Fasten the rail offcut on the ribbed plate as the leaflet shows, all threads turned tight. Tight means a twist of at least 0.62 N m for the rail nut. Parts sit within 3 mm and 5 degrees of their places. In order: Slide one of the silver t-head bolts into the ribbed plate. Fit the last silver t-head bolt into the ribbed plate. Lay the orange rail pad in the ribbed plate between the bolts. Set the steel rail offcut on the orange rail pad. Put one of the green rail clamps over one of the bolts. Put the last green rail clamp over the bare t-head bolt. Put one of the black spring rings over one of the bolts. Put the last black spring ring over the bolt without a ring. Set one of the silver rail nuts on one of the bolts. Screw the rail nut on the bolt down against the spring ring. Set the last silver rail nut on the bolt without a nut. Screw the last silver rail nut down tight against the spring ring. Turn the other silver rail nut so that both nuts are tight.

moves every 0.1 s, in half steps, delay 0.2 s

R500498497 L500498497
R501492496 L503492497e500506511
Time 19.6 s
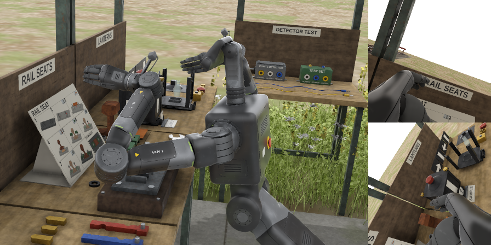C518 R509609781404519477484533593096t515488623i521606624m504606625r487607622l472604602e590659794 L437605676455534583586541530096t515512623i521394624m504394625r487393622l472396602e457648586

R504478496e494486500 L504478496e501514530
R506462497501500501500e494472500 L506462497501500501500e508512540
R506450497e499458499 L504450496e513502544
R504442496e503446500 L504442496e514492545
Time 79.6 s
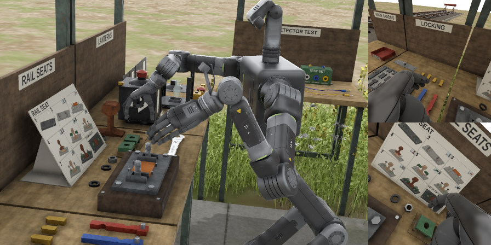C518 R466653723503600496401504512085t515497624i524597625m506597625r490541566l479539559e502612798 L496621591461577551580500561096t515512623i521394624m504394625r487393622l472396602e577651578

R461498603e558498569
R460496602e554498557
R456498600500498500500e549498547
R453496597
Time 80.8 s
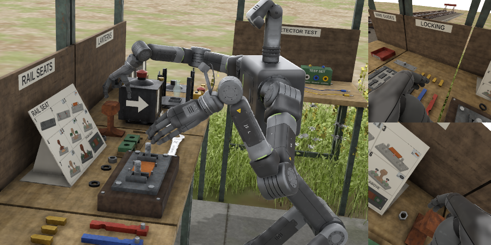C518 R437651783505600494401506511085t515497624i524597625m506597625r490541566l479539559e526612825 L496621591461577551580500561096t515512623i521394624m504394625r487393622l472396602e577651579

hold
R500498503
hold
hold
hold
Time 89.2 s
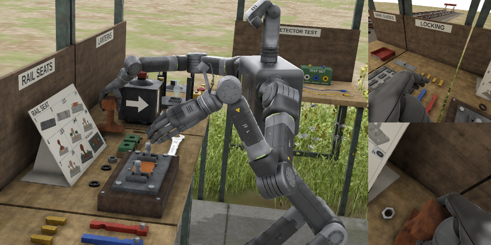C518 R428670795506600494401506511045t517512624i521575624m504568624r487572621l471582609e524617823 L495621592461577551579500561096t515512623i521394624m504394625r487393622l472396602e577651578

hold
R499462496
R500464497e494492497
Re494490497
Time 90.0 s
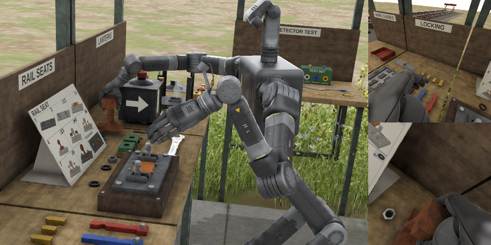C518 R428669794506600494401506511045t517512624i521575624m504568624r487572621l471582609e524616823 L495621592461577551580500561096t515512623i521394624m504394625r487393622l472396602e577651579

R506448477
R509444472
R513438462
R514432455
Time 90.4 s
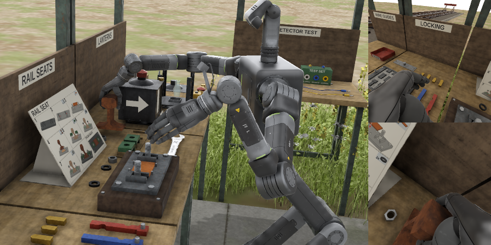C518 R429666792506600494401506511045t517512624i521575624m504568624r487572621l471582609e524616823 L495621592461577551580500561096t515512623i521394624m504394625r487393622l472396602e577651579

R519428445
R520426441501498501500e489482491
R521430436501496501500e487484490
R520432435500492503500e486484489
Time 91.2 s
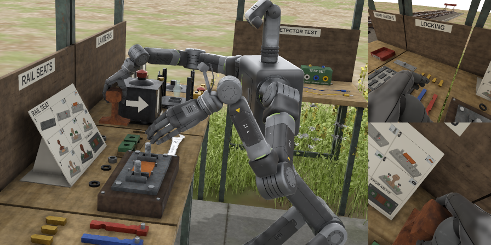C518 R437652769505600495400506505045t517512624i521575624m504568624r487572621l471582609e520612820 L495621591461577551579500561096t515512623i521394624m504394625r487393622l472396602e577651579

R523440432500478503500e480484483
R523440432500478503500e479484479
R524440431500476503500e479484479
R523440432500476503500e477482477
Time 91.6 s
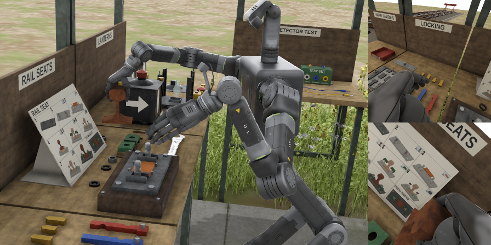C518 R442647755506600496401506490045t517512624i521575624m504568624r487572621l471582609e516610817 L495622591461577551579500561096t515512623i521394624m504394625r487393622l472396602e577651579

R526446432500476500500e476484476
R524442431499476501500e476480473
R523440432500476503500e475478469
R524440431500476503500e475480469
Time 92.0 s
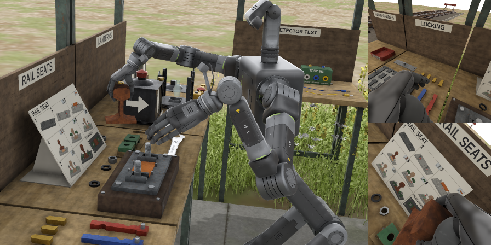C518 R446642743507600497403506475045t517512624i521575624m504568624r487572621l471582609e513609813 L495621591461577551579500561096t515512623i521394624m504394625r487393622l472396602e577651578

R526442432500478503500e473480465
R524444434500478503500e476482467
R523442435500476503500e477478466
R524444434500476503500e476480462
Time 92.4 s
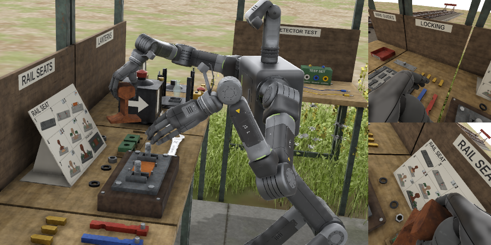C518 R452636727508600498410506456045t517512624i521575624m504568624r487572621l471581609e506606805 L495621591461577551579500561096t515512623i521394624m504394625r487393622l472396602e577651578

R526442432500476503500e477476460
R524444436500478503500e478480458
R517454460e486484472
R507464487499496501500e496488490
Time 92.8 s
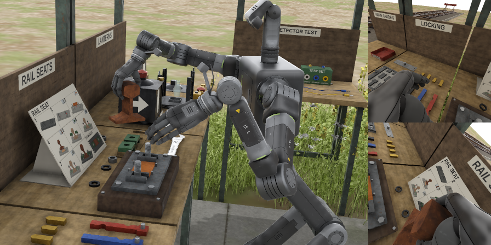C518 R456631715507600499418506443045t517512624i521575624m504568624r487572621l471581609e503604799 L495622591461577551579500561096t515512623i521394624m504394625r487393622l472396602e577651578

Re501490501
Re503490503
Re501490501
Re500490500
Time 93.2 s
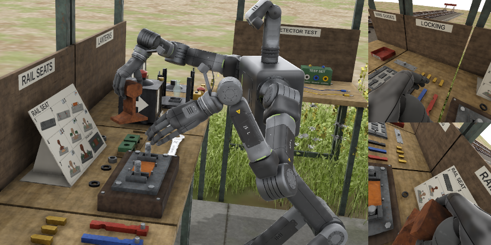C518 R458629709508600500422506438045t517512624i521575624m504568624r487572622l471581609e501603796 L495622591461577551579500561096t515512623i521394624m504394625r487393622l472396602e577651578

R506470500e501492501
R506472503e501492501
Re503492503
Re501492501
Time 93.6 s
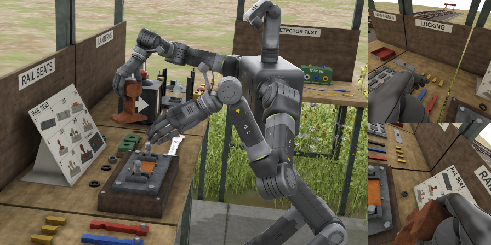C518 R458629710508600499422506438045t517512624i521575624m504568624r487572622l471581609e501603796 L495622591461577551580500561096t515512623i521394624m504394625r487393622l472396602e577651579

Re500492500
R503470500e500492500
Re500492500
Re500492500
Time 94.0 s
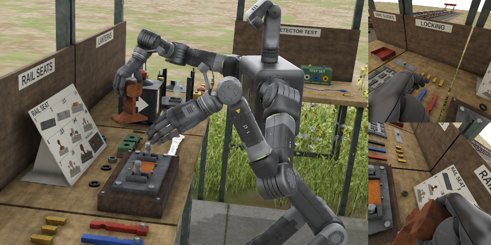C518 R458630710508600499422506438045t517512624i521575624m504568624r487572621l471581609e501603796 L495622591461577551580500561096t515512623i521394624m504394625r487393622l472396602e577651579

R504470499e501488501
R511462480500492503500e493488484
R520452452500482503500e485482465
R526444432500476503500e480478452
R527444428500476503500e482478450
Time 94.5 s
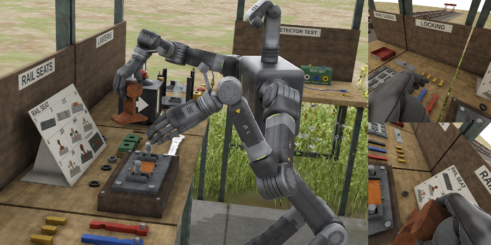C518 R458629709508600500423506437045t517512624i521575624m504568624r487572621l471581609e501603795 L495622591461577551580500561096t515512623i521394624m504394625r487393622l472396602e577651578

R527444431500476503500e485476450
R527446436499478501500e486478449
R527446436499478501500e486478446 Le499500499
R527448436500476503500e489470438
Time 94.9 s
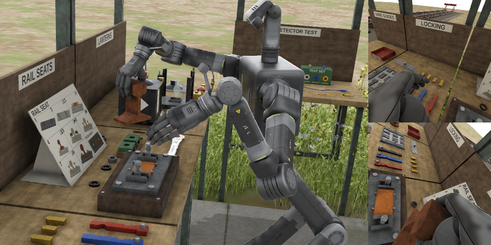C518 R464624692507600501437506423045t517512624i521575624m504568624r487572621l471581609e496599782 L495622590461577551579500561096t515512623i521394624m504394625r487393622l472396602e577651578

R527446436500476503500e493468439
R528448435499476501500e495470435
R527452436497476503500
R526460438497478503500
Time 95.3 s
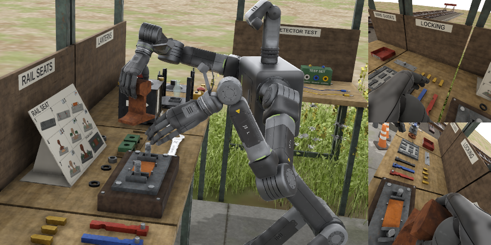C518 R469619679508600503451506413045t517512624i521575624m504568624r487572621l471581609e494595769 L495622591461577551579500561096t515512623i521394624m504394625r487393622l472396602e577651578

R524472442497478503500
R524482448499476501500
R521498459499476501500
R517508469499478501500
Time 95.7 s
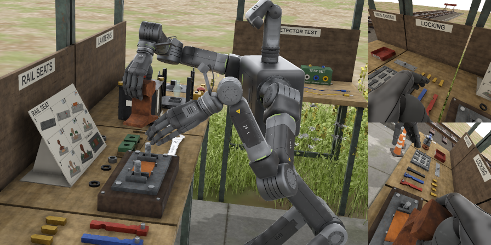C518 R473617666507600503465505407045t517512624i521575624m504568624r487572621l471581609e493595760 L495622591461577551579500561096t515512623i521394624m504394625r487393622l472396602e577651579

R513524479497480503500
R509534486497484503500e499524484
R506542494499486501500e499526493
R504544499499490501500e500538500
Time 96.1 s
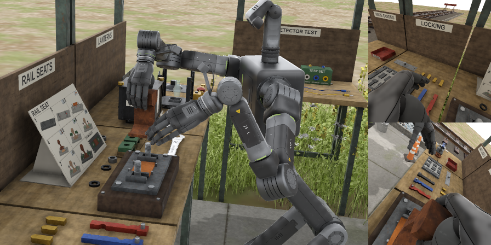C518 R476626658506600504482505402045t517512624i521575624m504568624r487572621l471581609e492602753 L495622591461577551579500561096t515512623i521394624m504394625r487393622l472396602e577651579

R504542501499494501500e500538503
R506534500499496501500e501530501
R506520500e501516501
R506510500e501510501
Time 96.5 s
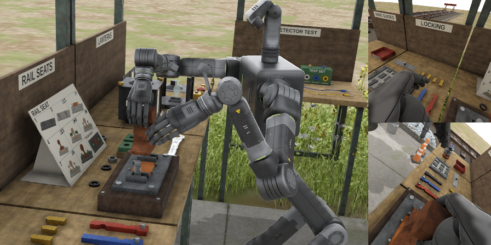C518 R476639657506600505488505401045t517512624i521575624m504568624r487572621l471581609e492610753 L495622591461577551580500561096t515512623i521394624m504394625r487393622l472396602e577651578

R504500501e501506499
R504492501e501500499
R503480500e501492499
R501474501e501494499
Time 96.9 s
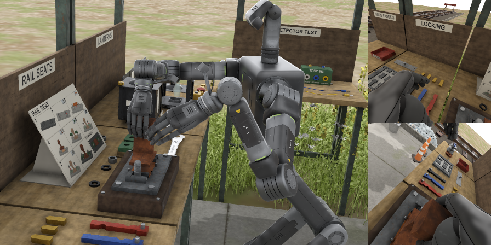C518 R477649657506600505489505401045t517512624i521575624m504568624r487572621l471581609e492615754 L495622591461577551579500561096t515512623i521394624m504394625r487393622l472396602e577651578

Re500490494
Re500488497
Re500488497
Re500488497
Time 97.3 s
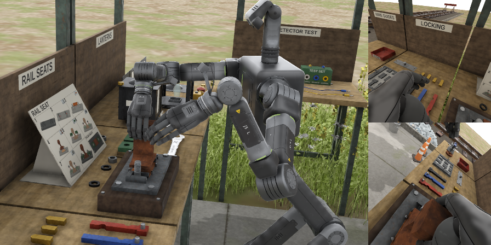C518 R477650658506600505489505401045t517512624i521575624m504568624r487572621l471581609e492616754 L495622591461577551580500561096t515512623i521394624m504394625r487393622l472396602e577651578

Re500488497
Re500488497
R504472501e500488494
R504472501499498504500e500486497
R504474501500498506500e501488499
R501478501e501492499
R501482501e501494499
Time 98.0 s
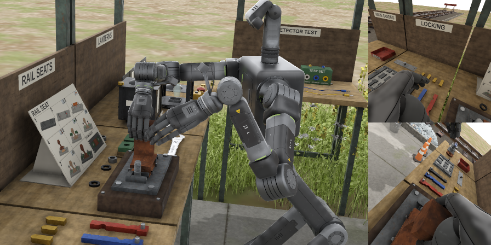C518 R477650657504600505490505401045t517512624i521575624m504568624r487572621l471581609e492616754 L495622591461577551580500561096t515512623i521394624m504394625r487393622l472396602e577651578

R503488500e501498501
R503490500e501498501
R503490500499500504500e501500501
R503488503e501500501
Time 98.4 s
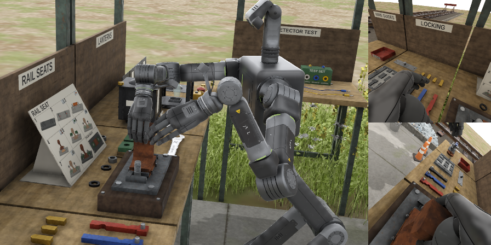C518 R477653657504600505490505401045t517512624i521575624m504568624r487572621l471581609e492617754 L495622591461577551580500561096t515512623i521394624m504394625r487393622l472396602e577651578

R503486503e500496497
R501482501e500494497
Re499492496
R503474500499500501500e500488497
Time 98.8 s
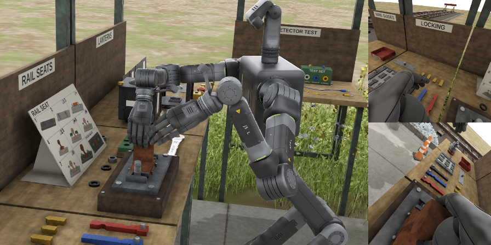C518 R477656658503600505490505401045t517512624i521575624m504568624r487572622l471581609e493619755 L495622591461577551580500561096t515512623i521394624m504394625r487393622l472396602e577651578

Re500490497
Re500492497
Re500492497
Re500492497
R503494500499500501500t502542489i499480496m501490497e500492497
Rt500518498i500491499m500495499r500498500l501499500
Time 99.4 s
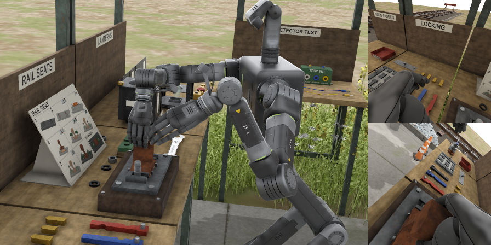C518 R477656658503600505490505401045t517512624i521575624m504568624r487572621l471581609e493619755 L495622591461577551579500561096t515512623i521394624m504394625r487393622l472396602e577651578

Rt500499500i500500501m500501500r500501500l500501500
Ri500501500r500501500
Rt500499500i500501500m500501500r500502500l501502500
Rt500501500i500501500m500502500r500502500l500503500
